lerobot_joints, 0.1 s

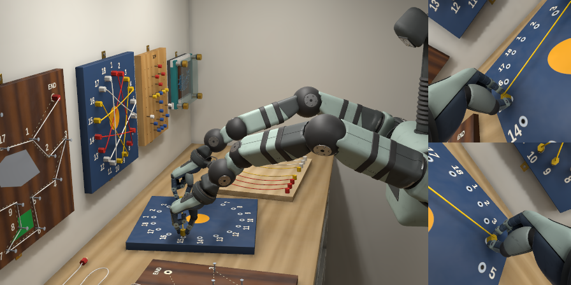R joints 116 -1 21 54 18 -21 -10, 718 -117 863, 4 6 -100, 100 2 4, 2, tips 14 29 105, 17 49 106, 5 38 52, -8 36 47. L joints 120 11 38 72 32 -6 -21, 677 117 862, 5 -6 -100, -100 4 -5, 1, tips 13 -29 104, 13 -49 105, 5 -38 53, -9 -36 47. Torso joints 602. Base. Camera 458 1460 1482, 10 -96 -27, -100 -10 -1
{"right_j1.pos": 116.4, "right_j2.pos": -0.6, "right_j3.pos": 20.6, "right_j4.pos": 54.5, "right_j5.pos": 18.0, "right_j6.pos": -21.1, "right_j7.pos": -10.0, "right_grip.pos": 2, "right_thumb_x.pos": 13.7, "right_thumb_y.pos": 29.2, "right_thumb_z.pos": 104.5, "right_index_x.pos": 17.1, "right_index_y.pos": 48.6, "right_index_z.pos": 105.6, "right_middle_x.pos": 5.1, "right_middle_y.pos": 38.0, "right_middle_z.pos": 52.5, "right_ring_x.pos": -8.3, "right_ring_y.pos": 35.6, "right_ring_z.pos": 47.3, "left_j1.pos": 120.1, "left_j2.pos": 10.8, "left_j3.pos": 38.0, "left_j4.pos": 71.8, "left_j5.pos": 31.6, "left_j6.pos": -6.3, "left_j7.pos": -20.7, "left_grip.pos": 2, "left_thumb_x.pos": 13.5, "left_thumb_y.pos": -29.4, "left_thumb_z.pos": 104.3, "left_index_x.pos": 13.2, "left_index_y.pos": -49.2, "left_index_z.pos": 105.4, "left_middle_x.pos": 5.4, "left_middle_y.pos": -37.8, "left_middle_z.pos": 52.8, "left_ring_x.pos": -8.5, "left_ring_y.pos": -35.8, "left_ring_z.pos": 46.6, "t1.pos": 602.0, "forward.pos": 0.0, "left.pos": 0.0, "turn_left.pos": 0.0}

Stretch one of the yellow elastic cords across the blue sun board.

{"right_j1.pos": 115.0, "right_j2.pos": 1.6, "right_j3.pos": 19.8, "right_j4.pos": 52.6, "right_j5.pos": 10.9, "right_j6.pos": -24.4, "right_j7.pos": -16.7, "right_grip.pos": 0, "right_thumb_x.pos": 17.7, "right_thumb_y.pos": 47.3, "right_thumb_z.pos": 98.0, "right_index_x.pos": 16.5, "right_index_y.pos": 31.5, "right_index_z.pos": 97.9, "right_middle_x.pos": 5.1, "right_middle_y.pos": 38.0, "right_middle_z.pos": 52.4, "right_ring_x.pos": -8.3, "right_ring_y.pos": 35.2, "right_ring_z.pos": 47.2, "left_j1.pos": 119.3, "left_j2.pos": 13.2, "left_j3.pos": 36.6, "left_j4.pos": 71.4, "left_j5.pos": 24.7, "left_j6.pos": -9.7, "left_j7.pos": -29.0, "left_grip.pos": 0, "left_thumb_x.pos": 15.3, "left_thumb_y.pos": -46.3, "left_thumb_z.pos": 98.2, "left_index_x.pos": 16.1, "left_index_y.pos": -32.2, "left_index_z.pos": 98.5, "left_middle_x.pos": 5.4, "left_middle_y.pos": -37.9, "left_middle_z.pos": 52.8, "left_ring_x.pos": -8.5, "left_ring_y.pos": -35.4, "left_ring_z.pos": 46.9, "t1.pos": 601.7, "forward.pos": 0.0, "left.pos": 0.0, "turn_left.pos": 0.0}
